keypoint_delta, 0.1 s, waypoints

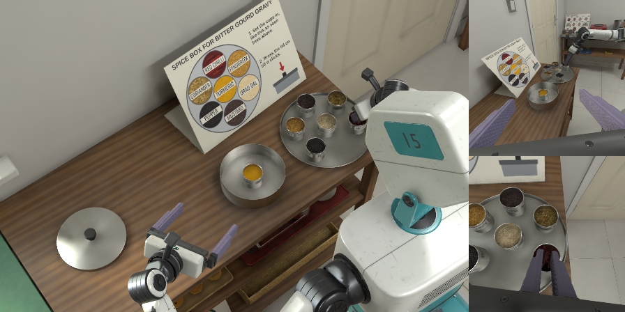R 329 1719 1238, -21 90 39, 88 0 47, 16. L -96 1463 765, 41 44 80, 90 -4 -44, 128. Base. Camera 1785, -2 84 54, 100 2 0

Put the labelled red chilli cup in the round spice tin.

R501506500485500493511500507 B500500500
